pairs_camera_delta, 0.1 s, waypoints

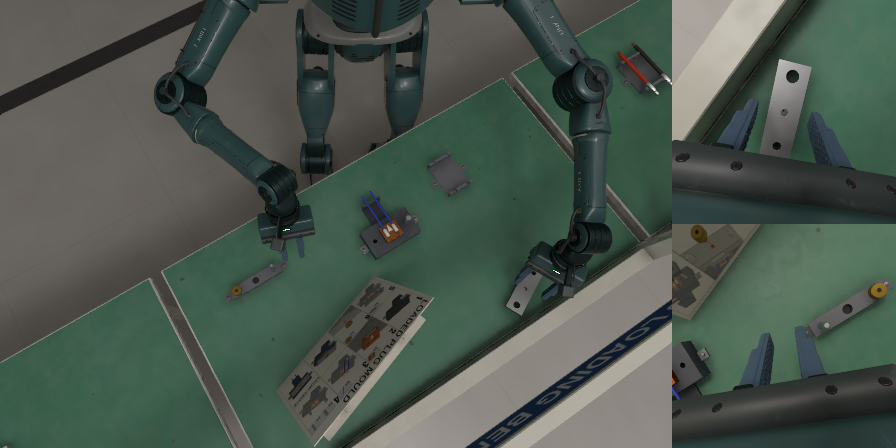R -96 65 1032, 7 67 74, -98 18 -7, 26. L 455 144 1073, -19 56 81, -84 -51 16, 57. Base. Camera 1117, 1 -29 -96

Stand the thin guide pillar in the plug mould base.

R: position x=-42 y=+15 z=-1 rotation rx=-0.1 ry=-0.8 rz=-1.5 | L: position x=+0 y=+0 z=+0 rotation rx=+0.1 ry=+0.0 rz=-0.2 | base forward=+0 left=+0 turn_left=+0.0
